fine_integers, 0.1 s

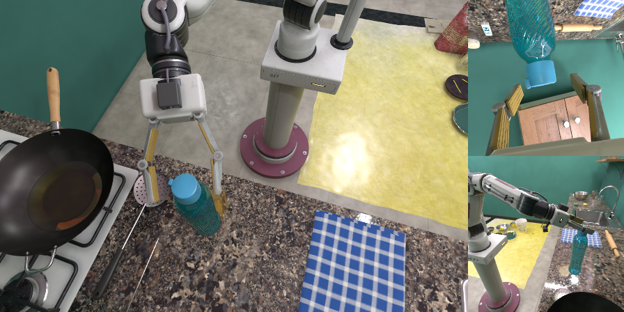R 788 -85 1218, 83 38 -41, -41 91 0, 92. Camera 888 46 1609, -41 -17 -90, -30 95 -4
78813,-8512,121786,-4200,19573,2738,9228

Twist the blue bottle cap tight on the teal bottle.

78706,-8630,121772,-6039,20517,3373,9224
